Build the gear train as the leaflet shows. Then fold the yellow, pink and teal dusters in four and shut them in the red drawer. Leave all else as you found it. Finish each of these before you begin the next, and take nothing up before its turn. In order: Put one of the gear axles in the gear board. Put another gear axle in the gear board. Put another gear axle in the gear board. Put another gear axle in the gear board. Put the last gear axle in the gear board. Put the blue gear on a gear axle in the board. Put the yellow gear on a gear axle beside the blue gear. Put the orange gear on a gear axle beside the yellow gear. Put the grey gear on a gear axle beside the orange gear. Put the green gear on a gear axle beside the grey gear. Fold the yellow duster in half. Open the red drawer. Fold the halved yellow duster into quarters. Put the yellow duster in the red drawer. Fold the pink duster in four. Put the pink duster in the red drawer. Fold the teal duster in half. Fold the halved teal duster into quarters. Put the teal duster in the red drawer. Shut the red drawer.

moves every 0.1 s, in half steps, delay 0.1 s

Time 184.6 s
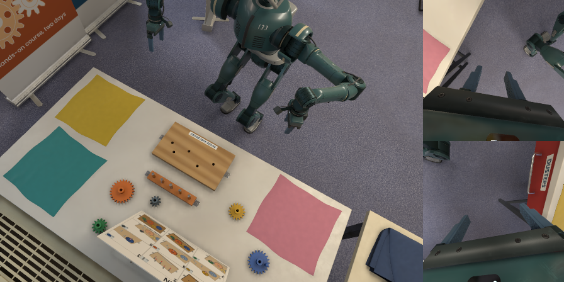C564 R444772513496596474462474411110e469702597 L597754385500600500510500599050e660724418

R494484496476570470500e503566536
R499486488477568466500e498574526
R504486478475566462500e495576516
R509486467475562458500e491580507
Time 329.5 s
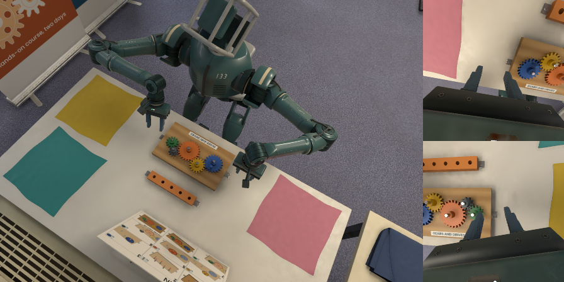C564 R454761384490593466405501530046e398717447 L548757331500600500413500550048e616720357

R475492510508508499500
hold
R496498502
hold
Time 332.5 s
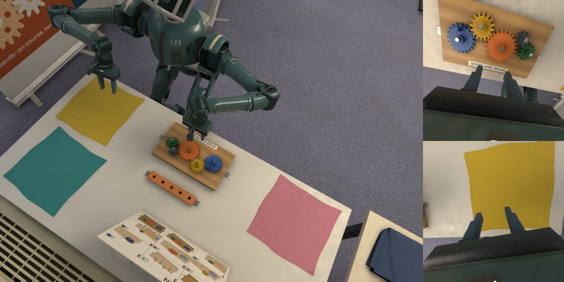C564 R398759430490595472407500536049e347716494 L499757375500600500413500549048e566720401

B493463501
B494466500
B494468500
B494470500
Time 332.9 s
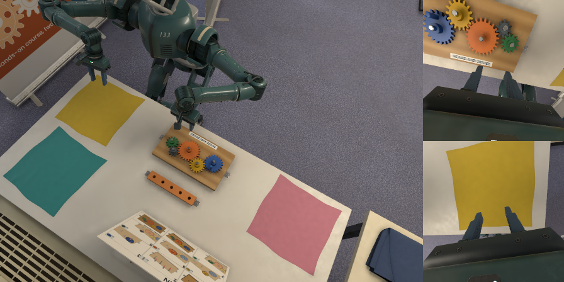C564 R386759440490595472407500536049e335716505 L487757385500600500413500549048e554720412

B495472501
B495474500
B496477500
B496480500
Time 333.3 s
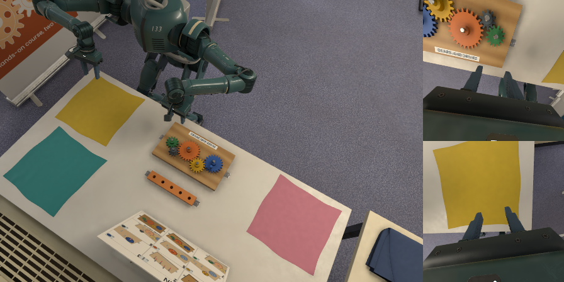C564 R376759448490595472407500536049e326716513 L477757393500600500413500549048e545720420

B497483500
B497486500
B498489500
B499493500
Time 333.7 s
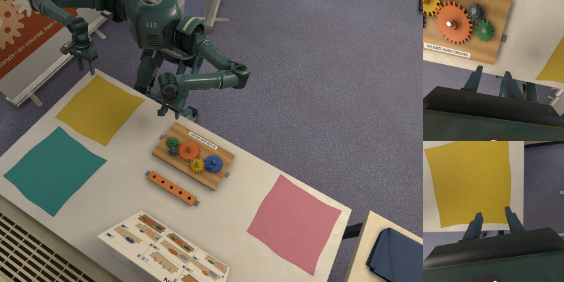C564 R371759453490595472407500536049e320716518 L472757398500600500413500549048e539720425

B500496500
hold
hold
hold
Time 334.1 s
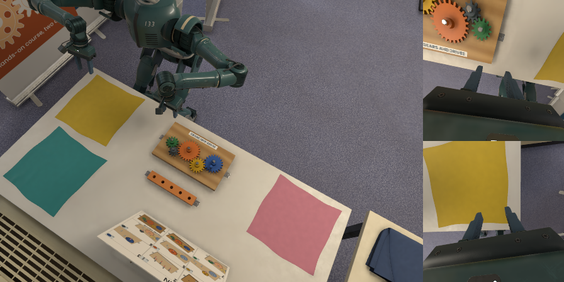C564 R369759455490595472407500536049e318716519 L470757399500600500413500549048e538720426

R498500496500496500500 L494502500500504500500
R494502494502492500500 L488502497500508500500
R491504487504488500500 L476504494500516500500
R487506483504482502500 L466506493500522500500
R484508477504476502500 L456508493500528500500
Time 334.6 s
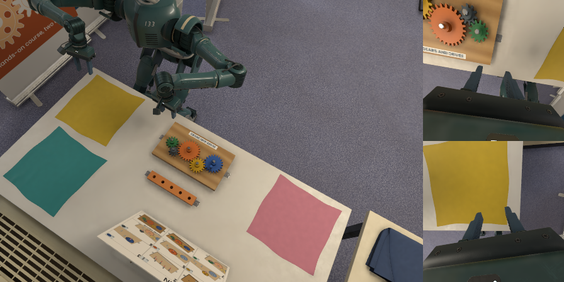C564 R368759453491596473405500531049e318717519 L468757399500600500416500554048e536719425

R482508473506472502500 L450508492500532500500
R480508470508468503500 L447510490500536500500
R480508470508468503500 L447510490500536500500
R480508470506468502500 L447510490500534502500
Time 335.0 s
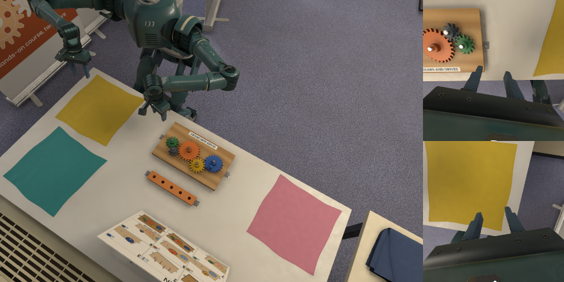C564 R364761448494597476401497511049e318719517 L458759397501600500431500572048e527718419

R480508470506468502500 L447510490500534502500
R478508470506468502500 L449510490498534500500
R478508470506468502500 L447508490498536500500
R480508470506468502500 L447508490500536500500
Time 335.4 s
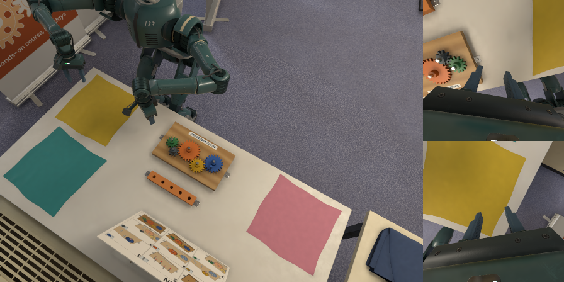C564 R360762441498598480401495488049e319720514 L447761395501600500451500587048e518717415

R480508470506468502500 L447510490500534502503e451494486
R480508470506468502500 L449512490500534502500
R478508470508470503500 L449508490500534500500
R478508470508468503500 L447510490500536500500
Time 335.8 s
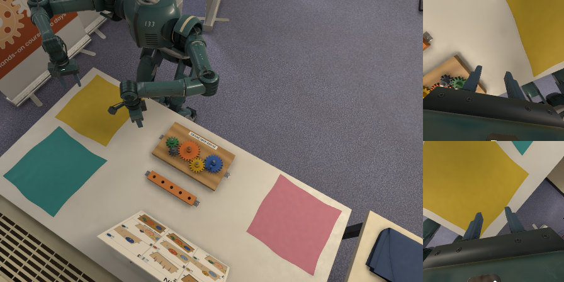C564 R356764435501599484407495465049e321722510 L436763392500600500475500597051e507716412

R478510472506468502500 L447510488500534500500
R478508472506468504500 L447510490500534502500
R480508470506468504500 L447510490498534502500
R480508470506468502500 L449510490498536502500
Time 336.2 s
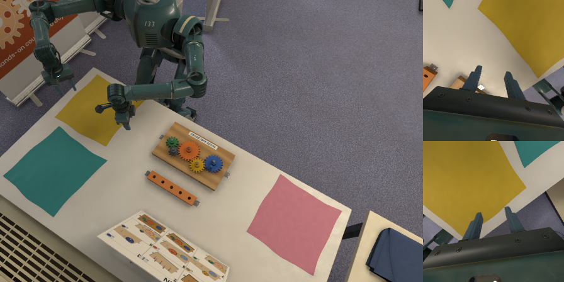C564 R351766429502599490417496444049e324722504 L424765390500600501500499600051e496717410

R478508472506470502500 L447508490500536500500
R478508472506470502500 L447508490500534500500
R478510470506468502500 L449510490500534500500
R480512470506470502500 L449512490498532502500
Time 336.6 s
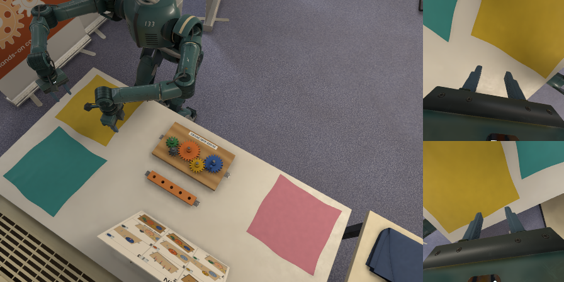C564 R347768423502600495432497427049e328723498 L413767388501600501526499597051e484718409

R482516473506474502500 L451516488498530502500
R484524475504480502500 L457524489500524500500
R486532477502486502500 L463532489500516500500
R490538479 L467538491500508500500
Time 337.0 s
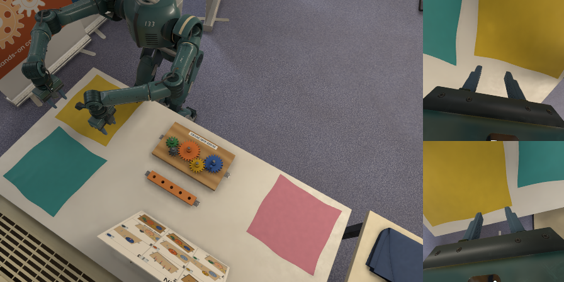C564 R343771417501600500448500415049e333724491 L403771385500600500546500589051e473720411

R493542483500498502500 L471542492
R495540486 L477540490
R495534488500500500500 L483536493
R497524492 L486526495
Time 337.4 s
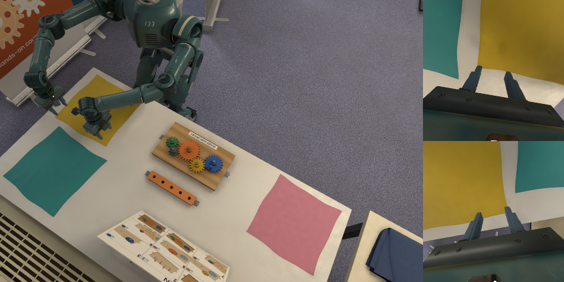C564 R341779413500600500450500413049e336728488 L397779383501600501549499587051e466725412

R498516494 L490518497
hold
hold
hold
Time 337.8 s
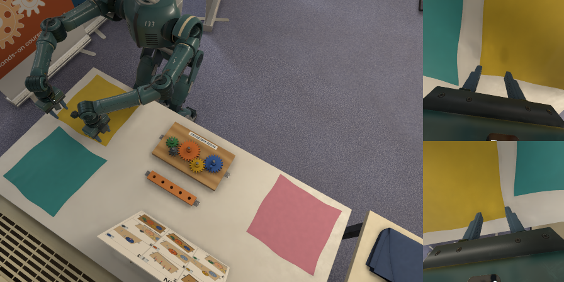C564 R341783412500600500450500413049e337729487 L395783383501600501549499587051e463727413

R500504502 L500502500
R500508504 L500506500
R500512506 L500514500
R500516506 L500518500
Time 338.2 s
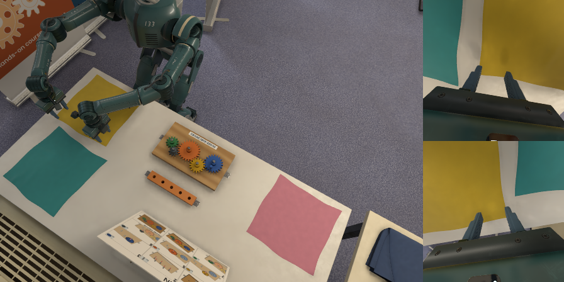C564 R341784412500600500450500413049e337730487 L395784383500600500549500587051e463727413

R500518506 L500518500
R500516504 L498516500
R500512502 L498514500
R500510502 L500510500
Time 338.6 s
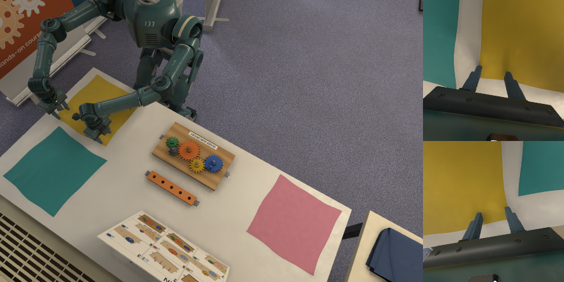C564 R341788413500600500450500413049e336731488 L395788383501600500549499587051e463729413

R500510500 L500508500
R500508500 L500506500
R500506500 L500506500
R500504500 L500504500
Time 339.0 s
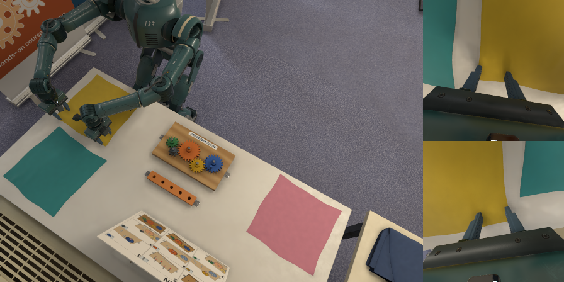C564 R341789413500600500450500413049e336732488 L395789383500600500549500587051e463730413

hold
L500502500500500500497
L500502500500500500509
hold
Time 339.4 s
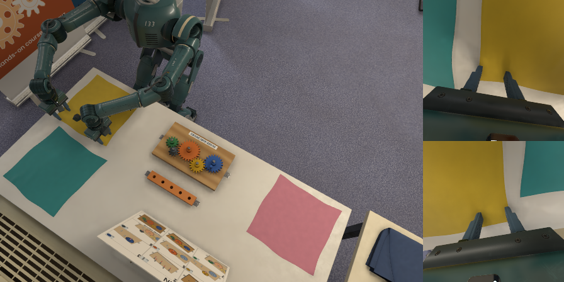C564 R341790413500600500450500413049e336733488 L395790383500600500549500587048e463730413

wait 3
R500502500
R500502500500500500495 L500502500500500500494
R502502502 L502502502
R502502504500500500490 L502502504500500500496
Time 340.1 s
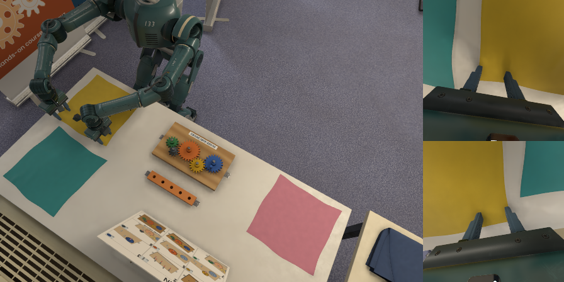C564 R341790413500600500450500413049e336733489 L395790383500600500549500587044e463730413

R502502504 L502502504
R502502504500500500497 L502502504500500500495
R502502504 L504502504
R502502504502500500496 L504502504500500500497
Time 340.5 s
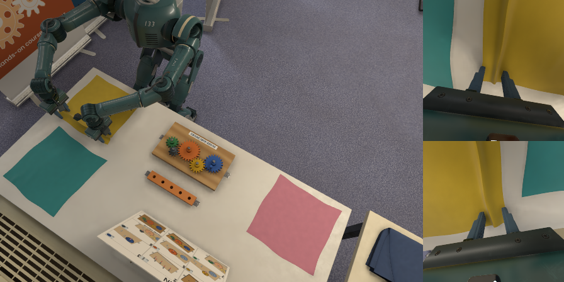C564 R341790414500600500450500413036e335733489 L395790383500600500549500587036e464730413

R504502504 L502502504
R504502504500500500496 L502502502500500500495
R502502504 L502502504
R502502504500500500495 L504502504500500500496
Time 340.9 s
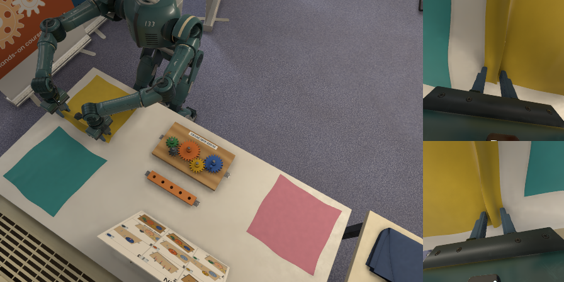C564 R342790415500600500450500413028e334733490 L396790384500600500549500587028e465730412

R502502504 L504502504
R502502504500500500496 L502502502500500500496
R502502504 L502502504
R502502504500500498496 L502502504500500500496
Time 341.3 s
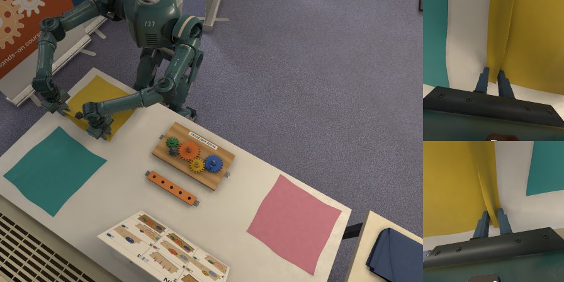C564 R342790416499600500451499413020e333733491 L396790385500600500549500587020e466730412

R504502504 L504502504
R504502504502500500496 L502502504500500500495
R502502504 L502502504
R502502504500500500494 L504502504500500500494
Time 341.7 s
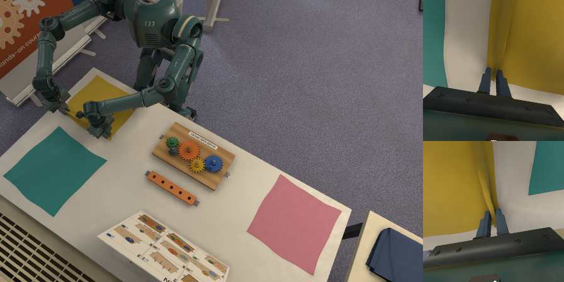C564 R343790417500600500450500413012e333733492 L397790386500600500549500587012e467730412

R504502506500500500494 L504502504500500500494
R504502506500500500495 L504504504
R502502504500500500495 L504504504
hold
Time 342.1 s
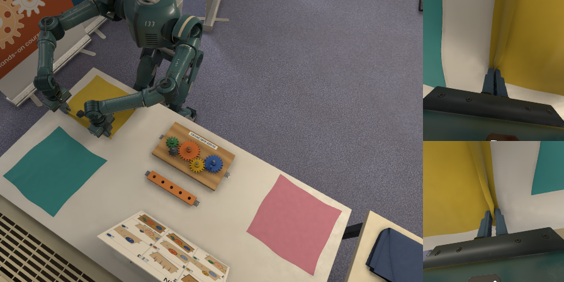C564 R344790418500600500451500413009e332733492 L397790387500600500549500587003e468730411

hold
hold
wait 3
R500498502 L502498500
R500492502 L502492502
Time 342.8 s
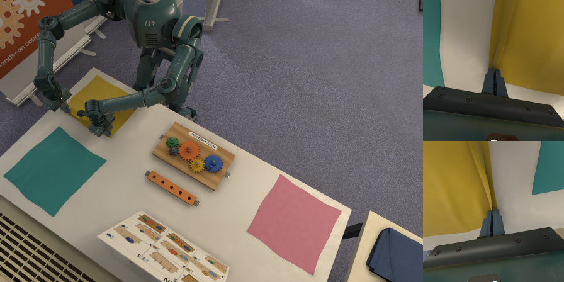C564 R344790418500600500451500413003e332733493 L397790388500600500549500587003e468730411

R502482504 L504482504
R503472508498500502500 L505472508498500502500
R507464513 L509464513
R511462517496500502500 L511462517496500502500
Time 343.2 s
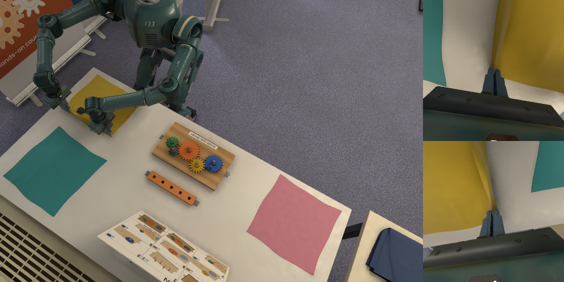C564 R344785420499600499451499413003e331731494 L398785389499600499549501587003e470728411

R512464521496500504500 L512464521496500502500
R514468525494500504500 L516468525494500504500e528472496
R516470527494500504500e482478529 L518472529494500504500e532476497
R516472531494500504500 L518474531494500504500
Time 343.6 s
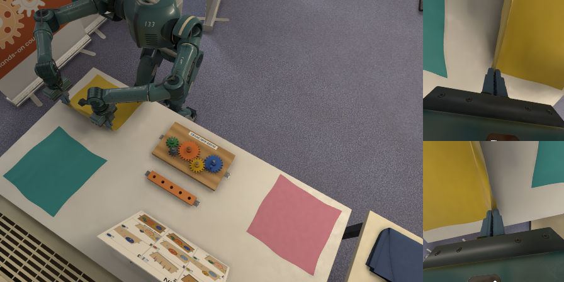C564 R347778424497600495451494413003e327728498 L401778394497600495549506587003e475723410

R518474531494500504500 L520476532494500504500
R520480532494500504500 L519480534494500504500
R519482534494500506500 L521482534494500504500
R519486536494500506500 L521486536492500503500
